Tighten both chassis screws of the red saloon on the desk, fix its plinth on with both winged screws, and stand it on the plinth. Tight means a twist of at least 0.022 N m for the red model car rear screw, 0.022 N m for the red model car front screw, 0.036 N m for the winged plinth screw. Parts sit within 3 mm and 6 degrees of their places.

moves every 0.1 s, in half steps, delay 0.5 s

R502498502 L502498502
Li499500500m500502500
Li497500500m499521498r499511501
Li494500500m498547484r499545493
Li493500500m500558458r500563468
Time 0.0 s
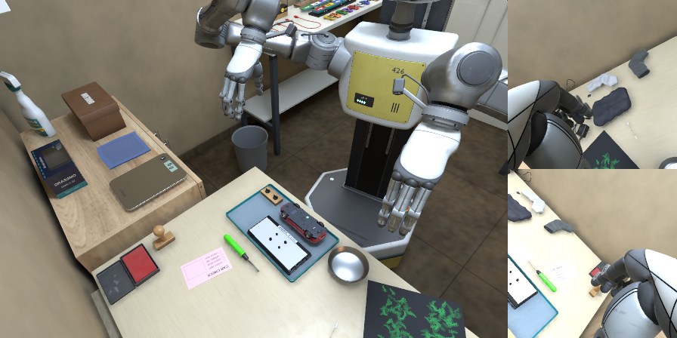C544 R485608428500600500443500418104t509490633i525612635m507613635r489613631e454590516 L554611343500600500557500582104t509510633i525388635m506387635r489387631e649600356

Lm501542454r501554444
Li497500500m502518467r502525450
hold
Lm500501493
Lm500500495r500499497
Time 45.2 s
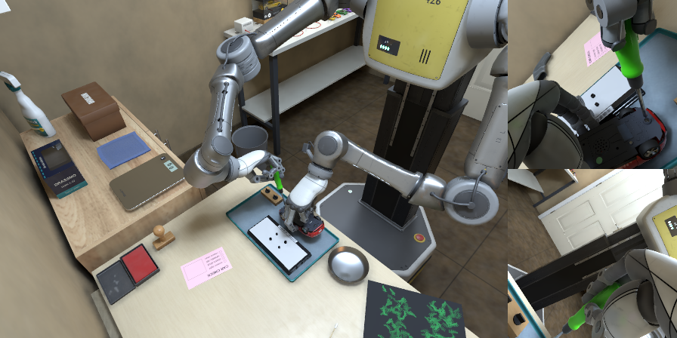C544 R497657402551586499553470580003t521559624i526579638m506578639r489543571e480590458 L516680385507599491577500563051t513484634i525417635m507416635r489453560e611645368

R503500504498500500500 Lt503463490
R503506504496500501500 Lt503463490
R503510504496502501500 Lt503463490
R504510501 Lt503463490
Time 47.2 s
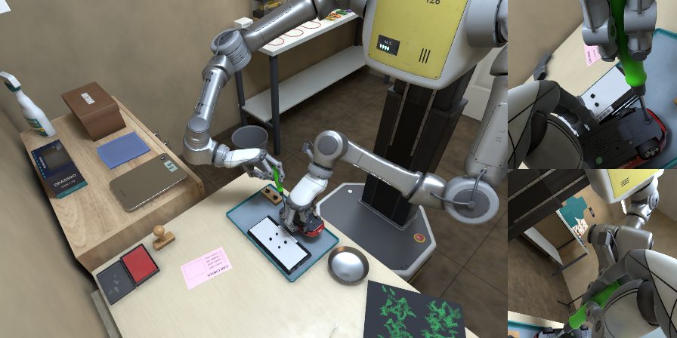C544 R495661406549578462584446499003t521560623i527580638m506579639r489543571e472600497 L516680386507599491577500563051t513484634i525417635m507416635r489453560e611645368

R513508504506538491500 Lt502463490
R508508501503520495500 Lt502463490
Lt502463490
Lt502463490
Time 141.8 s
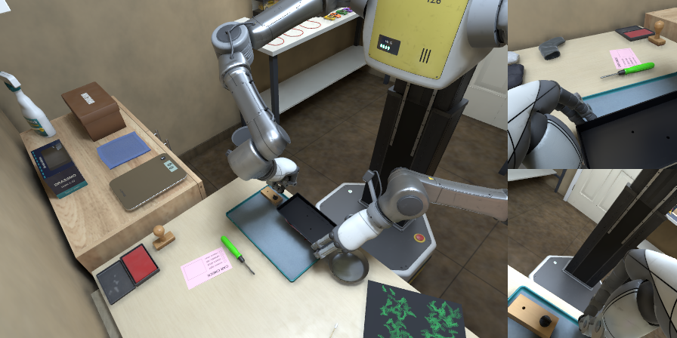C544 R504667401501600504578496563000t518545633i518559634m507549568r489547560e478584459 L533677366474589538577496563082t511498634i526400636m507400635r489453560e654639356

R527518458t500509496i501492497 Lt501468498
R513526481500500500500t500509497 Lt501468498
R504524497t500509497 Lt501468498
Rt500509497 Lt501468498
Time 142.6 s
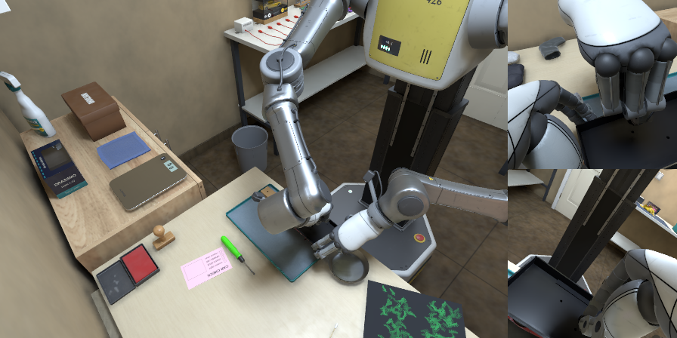C544 R521671374505599513578488562000t518545633i518559634m507549568r489547560e509591427 L533677365474589538577496563082t511498634i526400636m507399635r489453560e654639356

Rt500509497 Lt501468498
Rt500509496 Lt501468498
Rt500509496 Lt501468498
R501498506t500509497 Lt501468498
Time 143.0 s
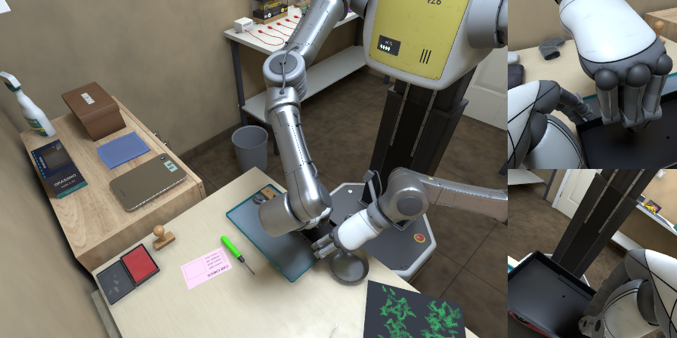C544 R521672374505599512577489562000t518545633i518559634m507549568r489547560e509591427 L533677366474589538577496563082t511498634i526400636m507399635r489453560e654639356

Rt500509497 Lt501468498
Rt500509497 Lt501468498m499515499
Rt500509497 Lt501468498
Rt500509497 Lt501468498
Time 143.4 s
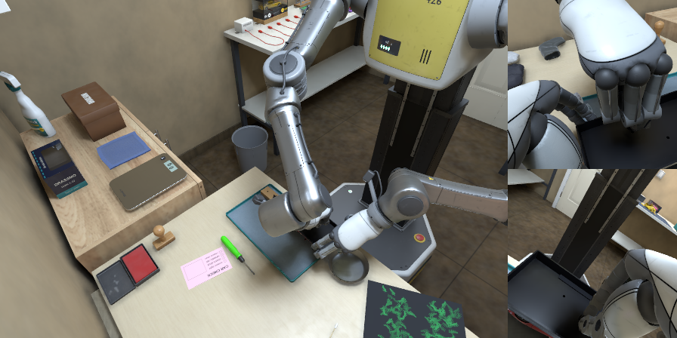C544 R521672374505599512577489562000t518545633i518559634m507549568r489547560e509591427 L533677366474589538577496563082t511498634i526400636m507399635r489453560e654639356

Rt500509497 Lt501468498
R503496506t500509497 Lt501468498
R503498508498500500500t500509497 Lt501468498
R503500506t499509497 Lt501468498
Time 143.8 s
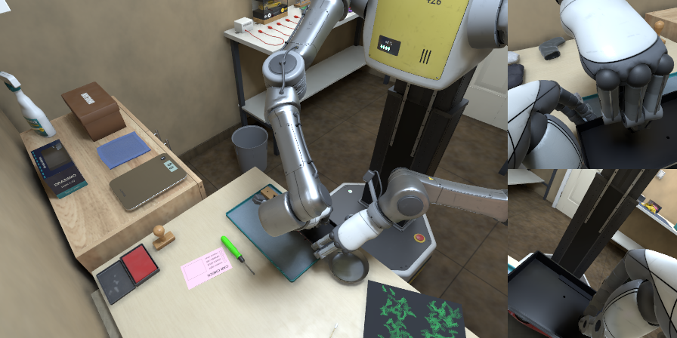C544 R521672374505599512577489562000t518545633i518559634m507549568r489547560e509591428 L533677366474589538577496563082t511498634i526400636m507399635r489453560e654639356

R501502506t499509497 Lt501468498
Rt499509496 Lt501468498
R501502504t499509496 Lt501468498
Rt499509497 Lt501468498
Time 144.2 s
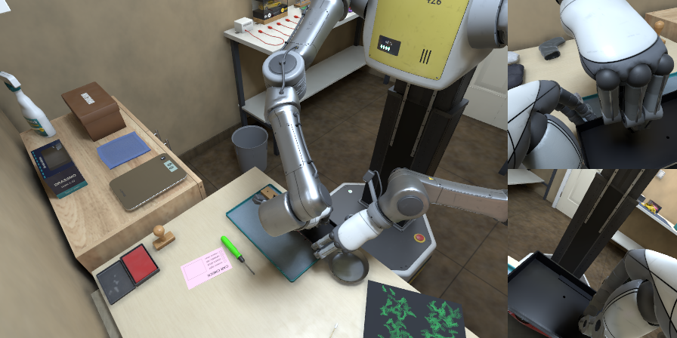C544 R521672374505599512577489562000t518545633i518559634m507549568r489547560e508591428 L533677366474589538577496563082t511498634i526400636m507399635r489453560e654639356

R501502504t499509497 Lt501468498
Rt499509497 Lt501468498
Rt499509497 Lt501468498
Rt499509497 Lt501468498
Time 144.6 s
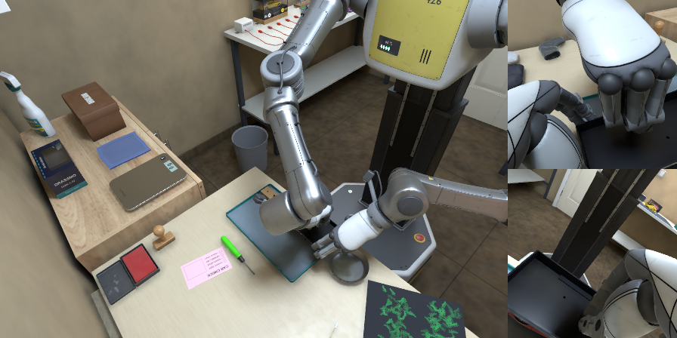C544 R521673375504599511577489562000t518545633i518559634m507549568r489547560e508592429 L533677366474589538577496563082t511498634i526400636m507399635r489453560e654639356

Rt499509497 Lt500468498
Rt499509497 Lt500468498
Rt499509497 Lt500468498
Rt499509497 Lt500468498
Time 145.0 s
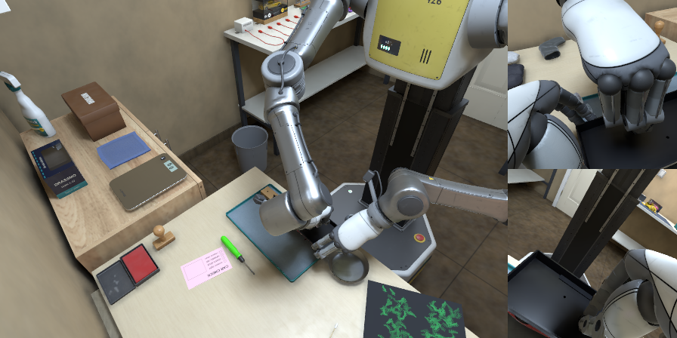C544 R521673375504599512577489562000t518545633i518559634m507549568r489547560e508592428 L533677366474589538577496563082t511498634i526400636m507399635r489453560e654639356

R501500504t499509497 Lt500468498
R501496504t499509497 Lt500468498
R501494504t499509497i501491497 Lt500468498
R501492504t499509497 Lt500468498
Rt499509497 Lt500468498
Rt499509497 Lt500468498
Rt499510497 Lt500468498
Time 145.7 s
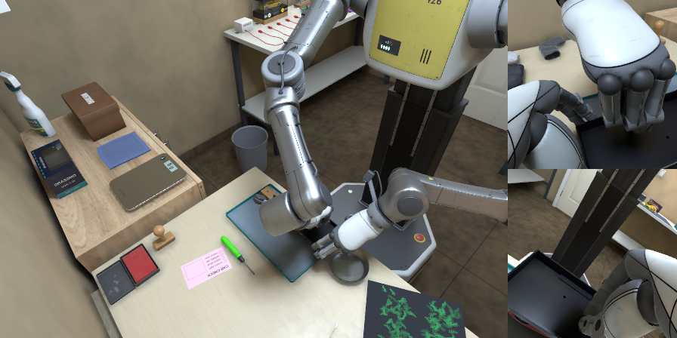C544 R521673374504599512577489562000t518545633i518559634m507549568r489547560e508592428 L533677366474589538577496563082t511498634i526400636m507399635r489453560e654639356

Rt499510496 Lt500468498
Rt499510496 Lt500468498
R503498504t499510496i502490496 Lt500468498
R502498502t499510497 Lt500468498
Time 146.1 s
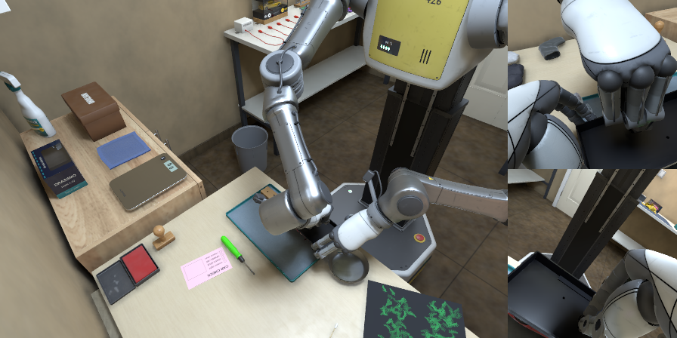C544 R521672374504599511577489562000t518545634i518559634m507549567r489547560e507591429 L533677366474589538577496563082t511498634i526400636m507399635r489453560e654639356

R502500502t499510497i502490497 Lt500468498
R501502504t499510496 Lt500468498
Rt499510496 Lt500468498
R499502504498500500500t499511496 Lt500468498
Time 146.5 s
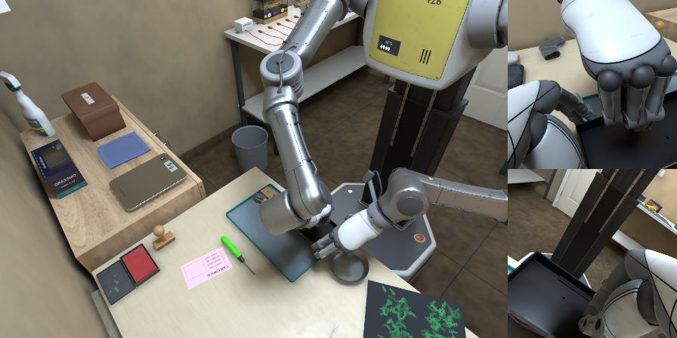C544 R521672374505599512577489562000t518545634i518559634m507549567r489547560e508591429 L533677366474589538577496563082t511498634i526400636m507399635r489453560e654639356

R501502504t499511496i501490496 Lt500468498
R501502504t499511496 Lt500468498
Rt499511496 Lt500468498
R501502504t500511496 Lt499469498
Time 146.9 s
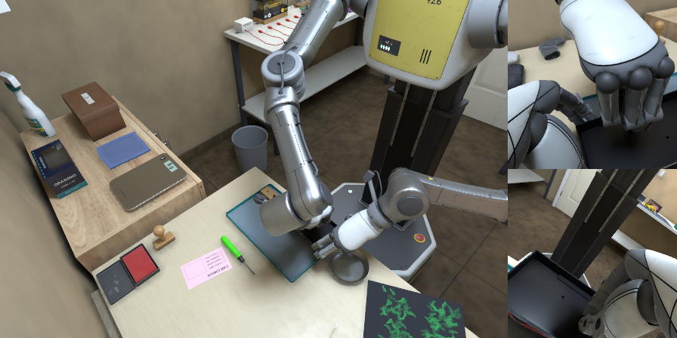C544 R521673374505599512578489562000t518545634i518559635m507549567r489547560e508592428 L533677366474589538577496563082t511498634i526400636m507399635r489453560e654639356

Rt499511496 Lt499469498
Rt499510496 Lt499468498
Rt499510496 Lt499468498m500515499
Rt499511496 Lt499468498
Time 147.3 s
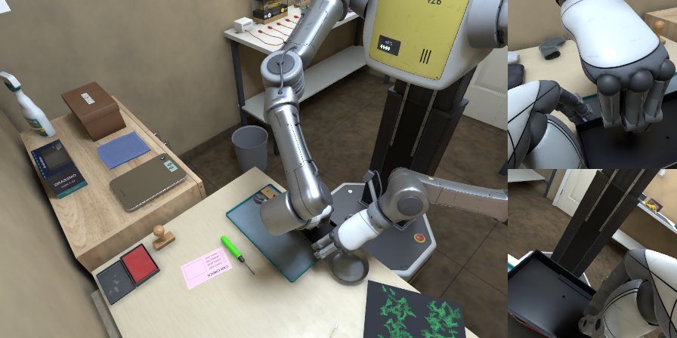C544 R521673374504599511578490562000t518545634i518559634m507549567r489547560e508592428 L533677366474589538577496563082t511498634i526400636m507399635r489453560e654639356

Rt499511496 Lt499468498
R501498504t499511496 Lt499469498
R501496504t499511496 Lt499469498
R501494504t499511496 Lt499468498i500515500
R501492504t499511496 Lt499468498
Rt499511496 Lt499468498
Rt499511496 Lt499468498
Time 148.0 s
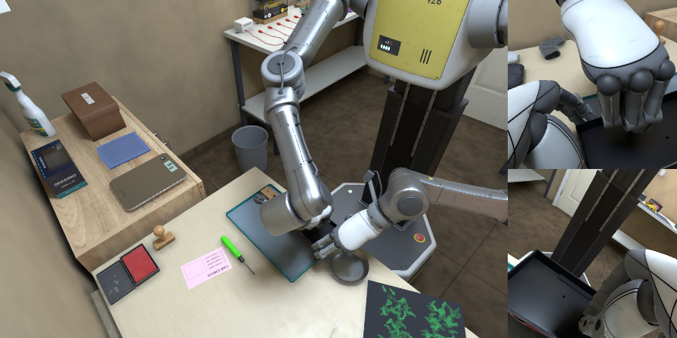C544 R521673374504599511578490562000t518545634i518559634m507549567r489547560e508592428 L533677366474589538577496563082t511498634i526400636m507399635r489453560e654639356

Rt499511496 Lt499468498
Rt499511496 Lt499468498
Rt499511496 Lt499468498
Rt499511496 Lt499468498
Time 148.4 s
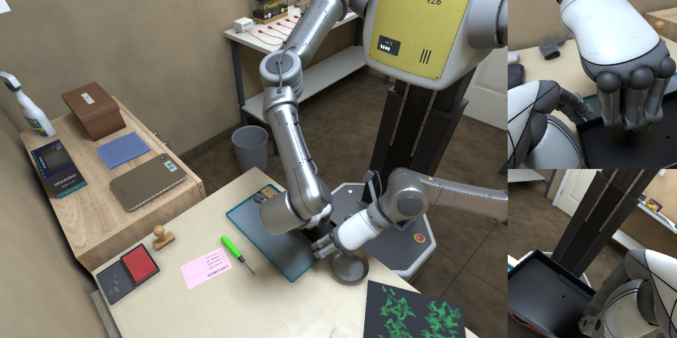C544 R521672374504599511578490562000t518545634i518559634m507549567r489547560e507591429 L533677366474589538577496563082t511498634i526400635m507399635r489453560e654639356

Rt499511496 Lt499468498
R503498506t499510496 Lt499468498
R503500506t499510496 Lt499468498
R501502506t499510496 Lt500468498
Rt499511496i502490496 Lt500468498
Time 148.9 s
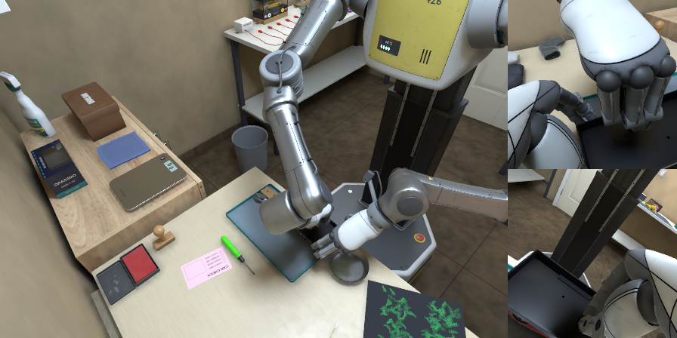C544 R521672374504599511578490562000t518545634i518559634m507549567r489547560e507591429 L533677366474589538577496563082t511498634i527400635m507399635r489453560e654639356

R501500504t499511496 Lt500468498i498515501
R501502504t499511496 Lt500468498
Rt499511496 Lt500468498
Rt499510497 Lt500469498
Rt499510497 Lt500469498
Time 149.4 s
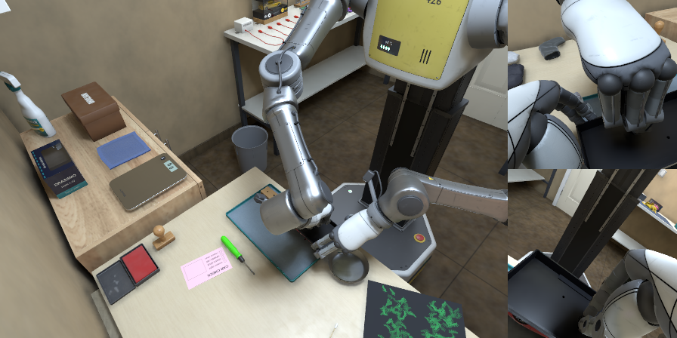C544 R521673375504599511578490562000t518545634i518559634m507549567r489547560e507592429 L533677366474589538577496563082t511498634i527400635m507399635r489453560e654639356

Rt499511496 Lt500468498
Rt499511496 Lt500468498
Rt499511496 Lt500468498
Rt499510496 Lt500468498
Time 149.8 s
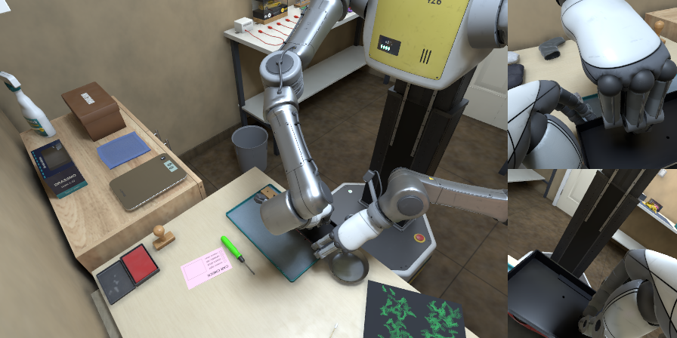C544 R521673375504599511577490562000t518545634i518559634m507549567r489547560e507592429 L533677366474589538577496563082t511498634i526400636m507399635r489453560e654639356

Rt499510496 Lt500468498
R501500504t499510496 Lt500468498
R501496504t499510496 Lt500468498
R501494504t499511496 Lt500468498
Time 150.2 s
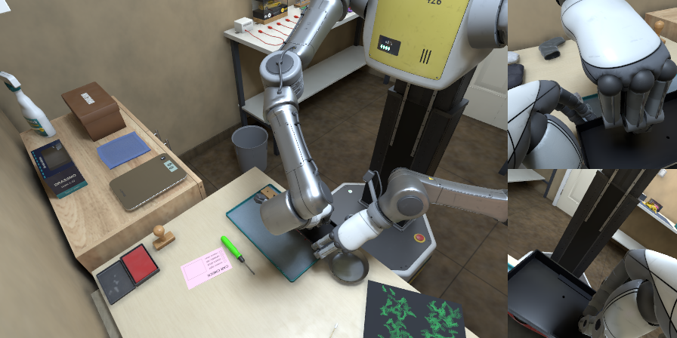C544 R521673375504599511577490562000t518545634i518559634m507549567r489547560e507592429 L533677366474589538577496563082t511498634i526400636m507399635r489453560e654639356

R501492504t499511496 Lt500468498
Rt499511496 Lt500468498
Rt499511496 Lt500468498
Rt499511496 Lt500468498
Rt499511496 Lt500468498
Rt499511496 Lt500468498
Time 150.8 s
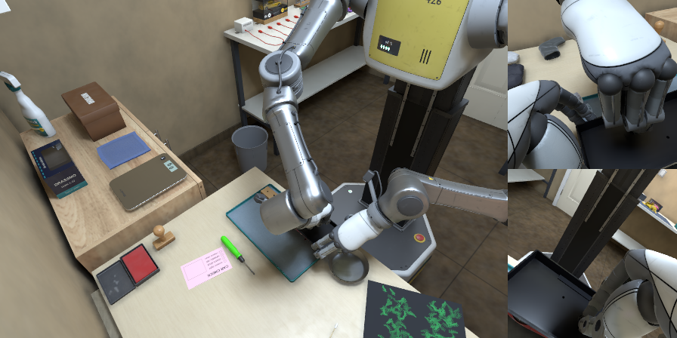C544 R521672375504599511578490562000t518545634i518559634m507549567r489547560e507592429 L533677366474589538577496563082t511498634i526400636m507399635r489453560e654639356

Rt499511496 Lt500468498
R500498502t499511496 Lt500468498
R500500500t499511496 Lt500468498
Rt499511496 Lt500468498
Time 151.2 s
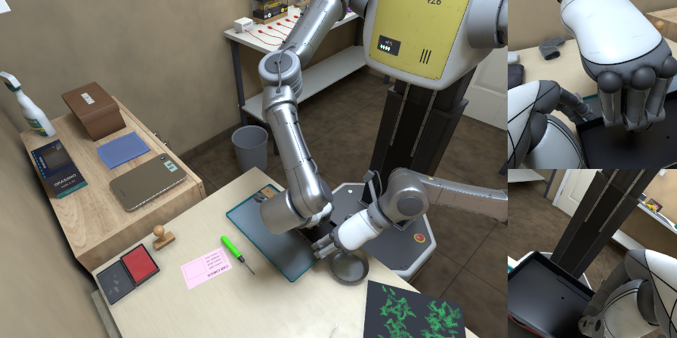C544 R521672375504599511578490562000t518545634i518559634m507549567r489547560e507592429 L533677366474589538577496563082t511498634i526400636m507399635r489453560e654639356

R501502504t499511496 Lt500468498
Rt499511496 Lt500468498
R501502504t499511496 Lt500468498
R501502504t499511496 Lt500468498
R501502504t499511497 Lt500469498
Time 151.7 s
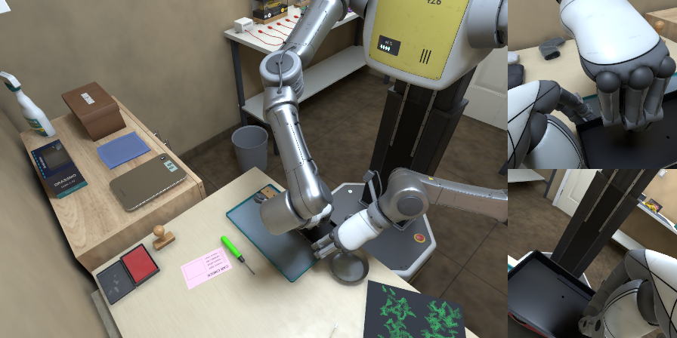C544 R521672374505599511577490562000t518545634i518559634m507549567r489547560e508592429 L533677366474589538577496563082t511498634i526400636m507399635r489453560e654639356

Rt499510497 Lt500469498
Rt499510496 Lt500469498
Rt499510496 Lt499468498
Rt499510496 Lt499468498
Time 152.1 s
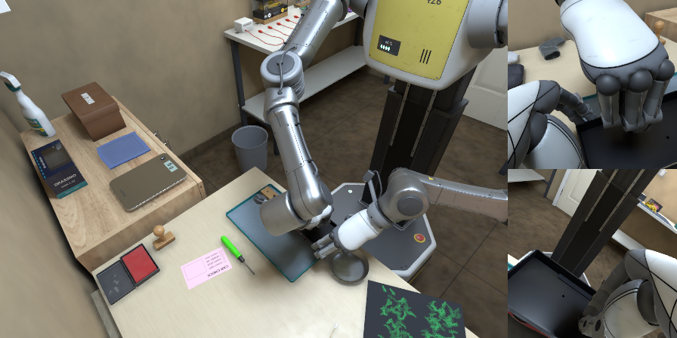C544 R521673374504599511577490562000t518545634i518559634m507549567r489547560e508592429 L533677366474589538577496563082t511498634i526400636m507399635r489453560e654639356

Rt499510497 Lt499468498
Rt499510497 Lt499468498i500515500
Rt499510496 Lt499469498
R501500504t500510496 Lt499468498
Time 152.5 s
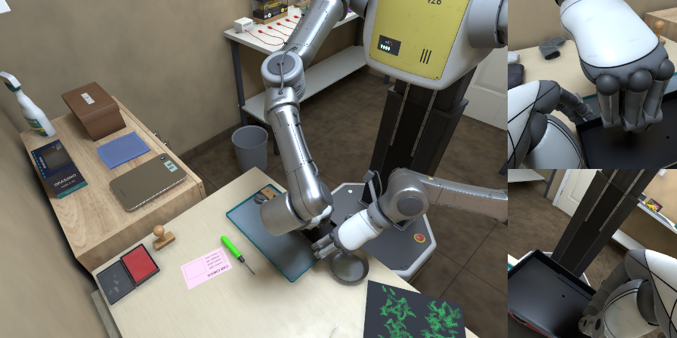C544 R521673374504599511578490562000t518545634i518559634m507549567r489547560e508592429 L533677366474589538577496563082t511498634i526400636m507399635r489453560e654639356

R501496504t500510496 Lt499468498
R501494504t500510496 Lt499468498
R501492504t500510496 Lt499468498
Rt500511496 Lt500468498
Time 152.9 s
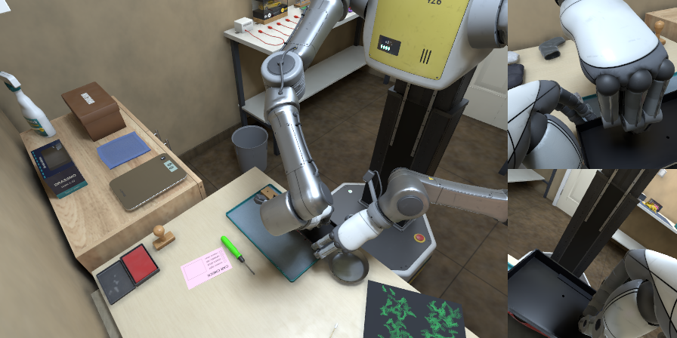C544 R521673374504599511577490562000t518545634i518559634m507549567r489547560e508592429 L533677366474589538577496563082t511498634i526400636m507399635r489453560e654639356

Rt500511497 Lt500468498
Rt500511497 Lt500468498
Rt500511496 Lt500468498
Rt500511496 Lt500468498i498515501
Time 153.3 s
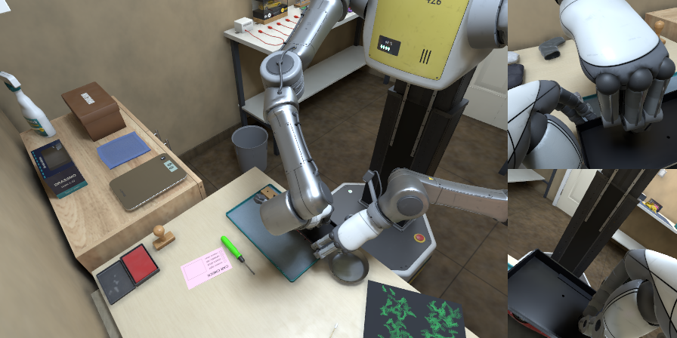C544 R521672374504599511578490562000t518545633i518559634m507549567r489547560e508592429 L533677366474589538577496563082t511498634i527400635m507399635r489453560e654639356

Rt500510496 Lt500468498
R499498504t500510496 Lt500468498
R497500507t500510496 Lt500468498
Rt500511496 Lt500469498
